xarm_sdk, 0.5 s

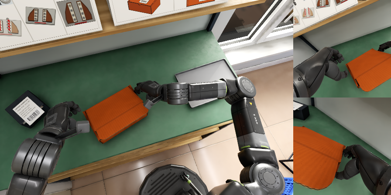R 537 -113 938, 2 28 -96, 100 -7 0, 70, tips 15 6 125, 21 91 125, 4 91 125, -13 91 122, -27 92 108. L 562 127 1090, 2 -29 -96, -98 17 -8, 38, tips 15 -21 124, 21 -74 125, 4 -73 125, -12 -73 122, -27 -75 109. Base. Camera 308 65 1652, 29 -26 -92, -61 -79 3
right.set_servo_cartesian([536.9, -112.5, 938.4, -179.8, -16.3, 86.1])
right.set_gripper_position(616)
right.move_thumb(14.6, 6.2, 125.1)
right.move_index(20.5, 90.8, 125.3)
right.move_middle(3.6, 90.7, 125.3)
right.move_ring(-12.8, 91.0, 121.6)
right.move_little(-27.2, 91.6, 108.3)
left.set_servo_cartesian([562.1, 127.0, 1090.4, -175.5, -16.5, -101.2])
left.set_gripper_position(336)
left.move_thumb(14.8, -20.6, 124.2)
left.move_index(20.7, -74.1, 125.0)
left.move_middle(4.1, -72.9, 125.4)
left.move_ring(-12.4, -73.5, 121.9)
left.move_little(-27.4, -75.4, 109.2)
base.move(0.0, 0.0, 0.0)

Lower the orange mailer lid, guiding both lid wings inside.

right.set_servo_cartesian([532.8, -113.1, 915.4, -178.0, -15.4, 85.8])
right.set_gripper_position(649)
right.move_thumb(14.3, 2.9, 124.2)
right.move_index(21.2, 91.2, 125.3)
right.move_middle(3.6, 90.5, 125.3)
right.move_ring(-12.9, 91.2, 121.6)
right.move_little(-27.5, 93.1, 108.2)
left.set_servo_cartesian([533.5, 24.4, 1107.8, -179.6, -2.4, -100.6])
left.set_gripper_position(320)
left.move_thumb(15.2, -21.6, 124.2)
left.move_index(20.7, -74.6, 125.0)
left.move_middle(4.1, -72.1, 125.3)
left.move_ring(-12.4, -73.3, 121.8)
left.move_little(-27.4, -74.6, 109.2)
base.move(-0.3, -0.1, 0.0)
